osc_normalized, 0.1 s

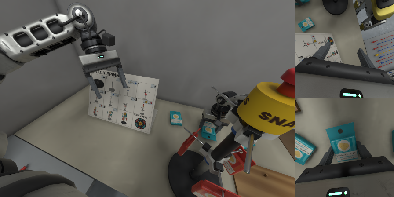R 527 -182 21, -6 -1 -100, 0 100 -1, 69. L 347 244 303, -21 -37 -91, -87 50 0, 86. Base. Head 20 40. Camera 120 29 504, 72 26 -64, 34 -94 0

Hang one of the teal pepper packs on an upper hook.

[-0.075, -0.053, 0.093, 0.018, 0.126, -0.123, -0.07, 0.000, 0.000, 0.000, 0.000, 0.000, 0.000, -0.56, 0.000, 0.000, 0.000, 0.000, 0.000]
